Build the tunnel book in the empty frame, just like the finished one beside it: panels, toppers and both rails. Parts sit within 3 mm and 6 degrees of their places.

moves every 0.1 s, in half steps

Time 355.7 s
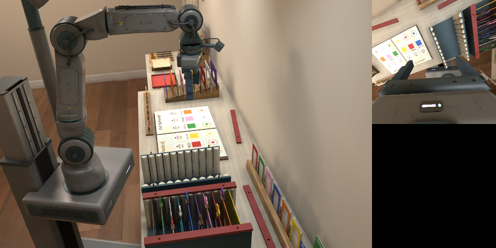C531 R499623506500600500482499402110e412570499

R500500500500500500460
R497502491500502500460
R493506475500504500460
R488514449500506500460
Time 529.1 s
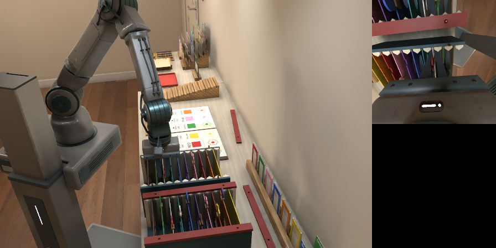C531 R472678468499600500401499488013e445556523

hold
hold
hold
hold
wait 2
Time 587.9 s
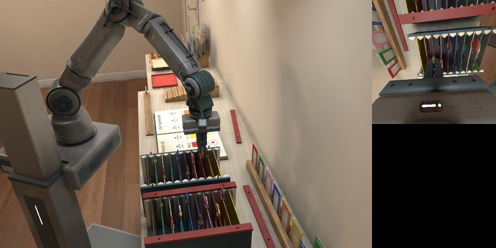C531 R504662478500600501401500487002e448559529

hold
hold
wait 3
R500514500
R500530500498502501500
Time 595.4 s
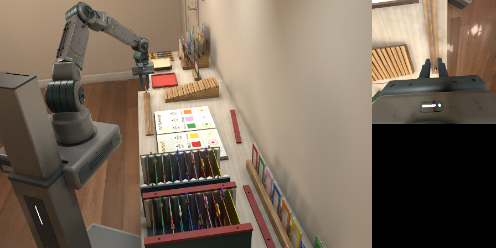C531 R435691662500600499401500487018e388583608

hold
hold
hold
hold
hold
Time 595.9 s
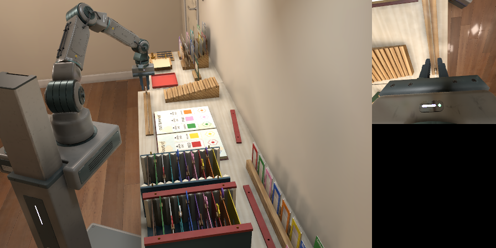C531 R435692662500600499401500487018e389583608

R498502513
R496506531
R493510558502498499500
R490516574
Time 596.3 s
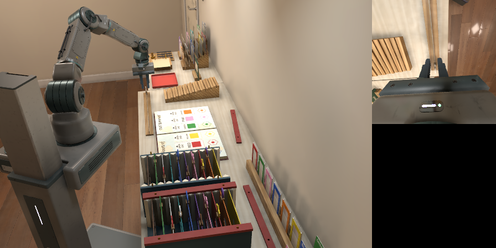C531 R434693671501600500401501486018e389588610

R491526565501500502500
R495534544
R497534522
R499530509
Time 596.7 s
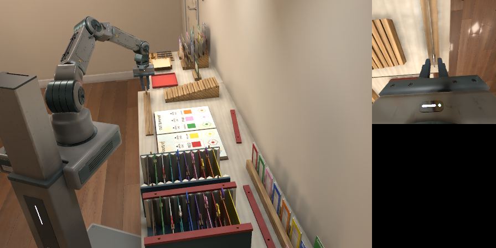C531 R433700679500600500401500487018e391599615

R499518503
hold
hold
R500500500500500500482
R500500500
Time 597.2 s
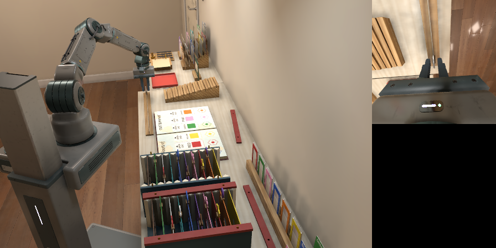C531 R433702679500600500401500487004e391600616

hold
hold
hold
hold
R500484500
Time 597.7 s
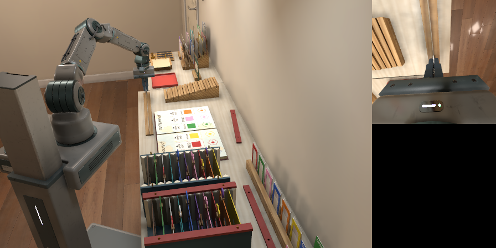C531 R433702679500600500401500487002e391600616

R501464497
R502438489
R506420475
R509408461
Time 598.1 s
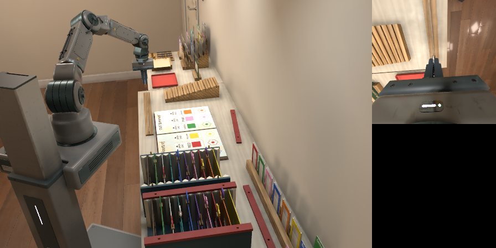C531 R434687676500600500401500487002e390591612

R513406448
R513406442
R516410437
R524422430
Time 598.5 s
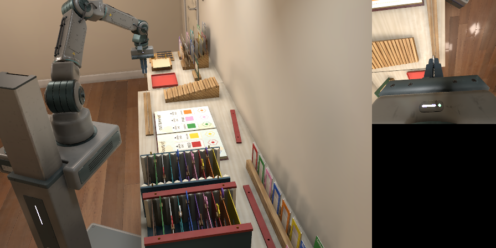C531 R437668663500600500401500487002e388574602

R535438421
R547462413
R553480406
R557494405
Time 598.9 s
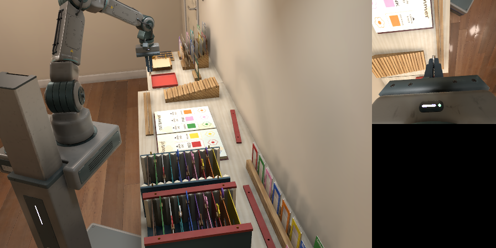C531 R447660644500600500401500487002e391562592

R558498407499500498500
R560500406
R560500406
R560500406
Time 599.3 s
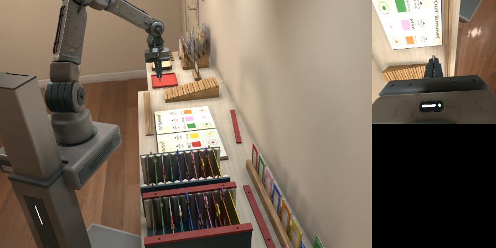C531 R460661624500600500401500487002e397556584

R558500407
R558500407
R558500407
R560498406
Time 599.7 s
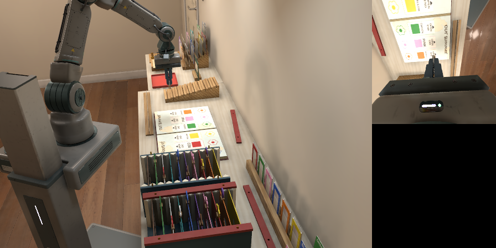C531 R473661604500600500401500487002e405553577

R559500404
R557500405
R557500405
R555500406
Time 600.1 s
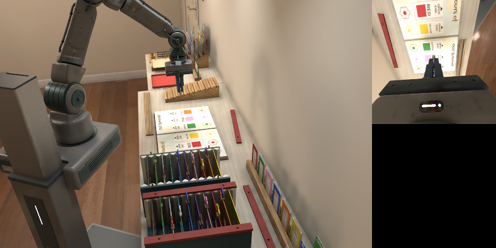C531 R486661584500600500401500487002e414552571

R548500410
R528500443
hold
R498500501
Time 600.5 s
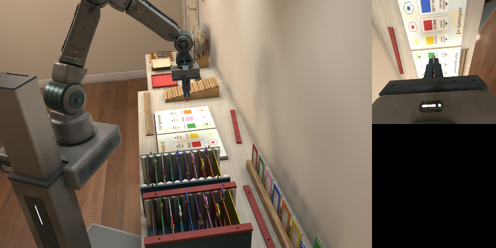C531 R491661574500600500401500487002e419552568

hold
R504498492
R514498457
R528500418
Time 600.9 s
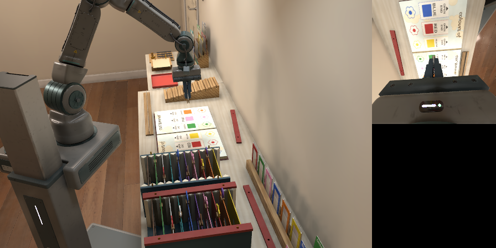C531 R493660568500600500401500487002e420552567

R528500394
R520500391500502500500
R509500390
R500500389
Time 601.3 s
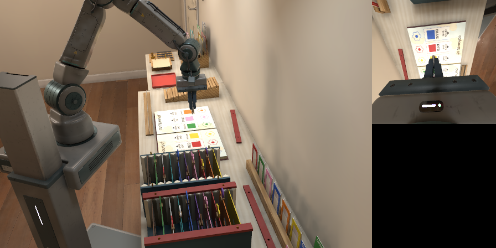C531 R497661544500600501401500487002e426551558

R492500388
R484498391
R474500392
R466500395
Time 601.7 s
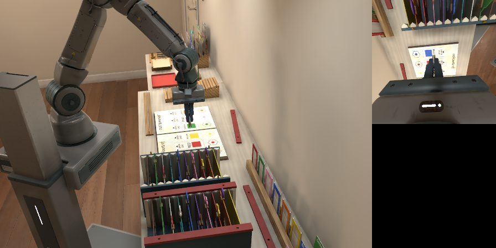C531 R493661521500600501401500487002e429549549

R463500397
R459500398
R459500398
R459500398
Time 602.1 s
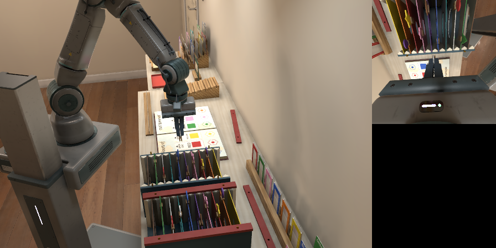C531 R485661499500600501401500487002e429547539

R460500400
R462500407
R473504431
R483510459
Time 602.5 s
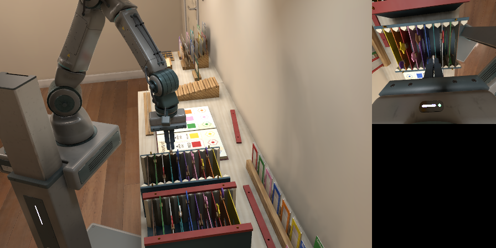C531 R478661481500600501401500487002e430547530

R494508483
hold
R500500500
hold
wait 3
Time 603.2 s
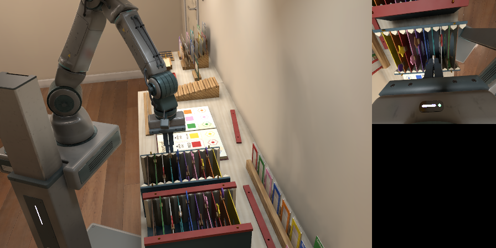C531 R477662480500600500401500487002e432547529

R501514502
R499530503
R499544503
R500550500
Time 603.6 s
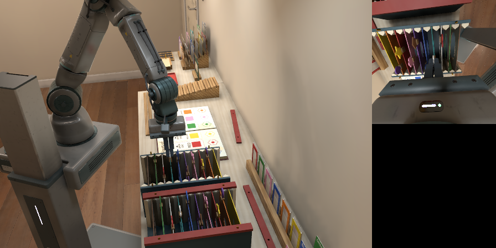C531 R477668480500600500401500488002e435549528

R500544500498500501500
R499536498
R500528500
R500524500
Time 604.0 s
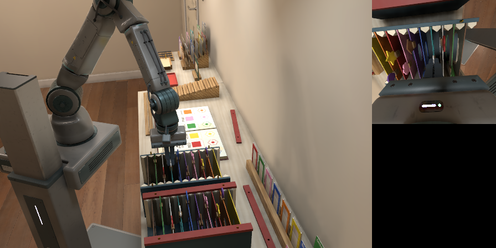C531 R477676480500600500401500488002e441553527

R500514500
hold
hold
R500500500500500500512
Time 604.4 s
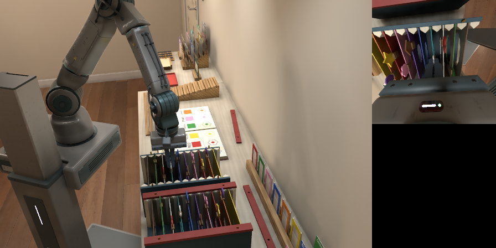C531 R477678480500600500401500488002e442554527

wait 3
R500500500
hold
hold
R500482500
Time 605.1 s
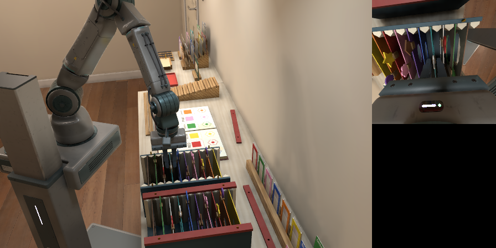C531 R477678480500600500401500488014e442554527

R500462500
R501436502
R507420502500500500514
R530414502
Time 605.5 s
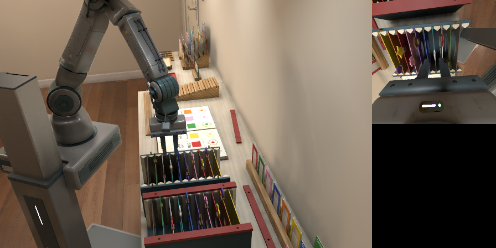C531 R479663480500600500401500488028e434549529

R556420503
R585452505501500496500
R606482506503500490500
R615498507502500489500
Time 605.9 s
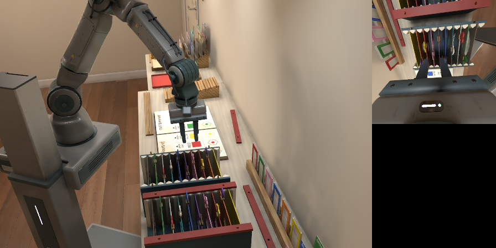C531 R498654482504600501401504488028e437551531

R616502509500500489500
R616502509500498489500
R615502507502498489500
R615502507502500489500
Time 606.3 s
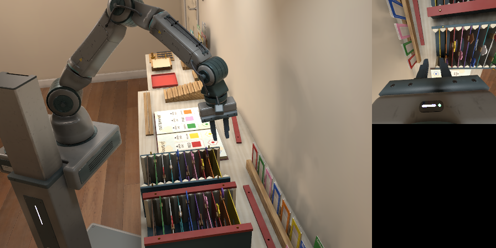C531 R523654484511599502401511487028e449560530

R613506508502500487500
R596526506
R572550504500500494500
R541554502501500496500e535544498
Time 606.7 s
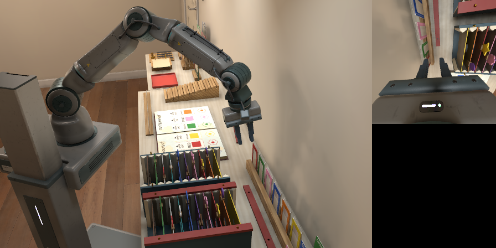C531 R540659485516599502402516487028e461572528

R518544502
R504524501
hold
hold
hold
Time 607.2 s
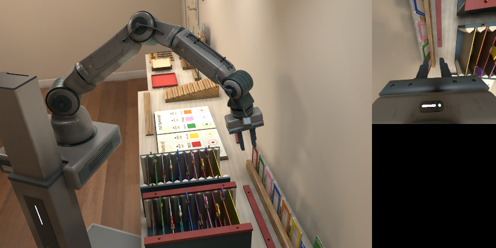C531 R542665485517598502402517487028e463576528

hold
R497514499499500503500
R495530498
R496548499
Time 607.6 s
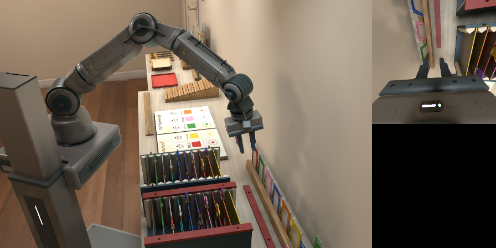C531 R542668485516599502402516487028e464577528

R496558499501500502500
R497562499
R500564500
R500564500
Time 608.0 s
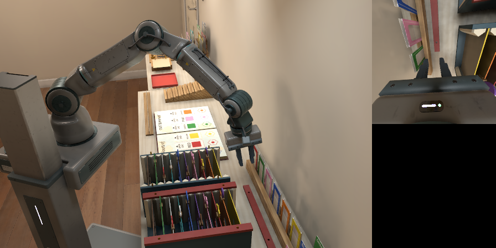C531 R541683485515599502402515487028e468583527

R500562500
R500562500
R500562500
R500558500
